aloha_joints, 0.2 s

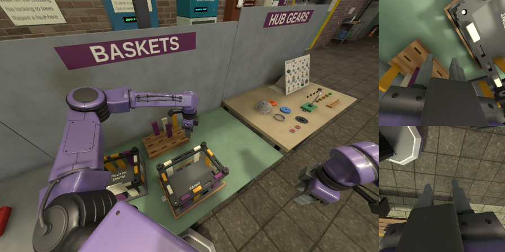R joints 143 57 42 125 84 91 131, 410 -234 1051, 0 0 -100, 97 -25 0, 38. L joints 115 48 59 97 -48 -91 -9, 528 238 1002, 0 0 -100, -98 -19 0, 34. Torso joints 791. Base. Camera 123 36 1509, 63 31 -71, 45 -90 0
[2.006, 0.830, 1.027, 1.701, -0.837, -1.580, -0.156, 0.36, 2.488, 1.000, 0.741, 2.176, 1.474, 1.587, 2.288, 0.40, 0.791, 0.000, 0.000, 0.000]

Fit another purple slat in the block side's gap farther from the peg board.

[2.014, 0.881, 0.999, 1.653, -0.836, -1.587, -0.051, 0.36, 2.489, 1.000, 0.742, 2.176, 1.475, 1.589, 2.287, 0.40, 0.790, 0.000, 0.000, 0.000]
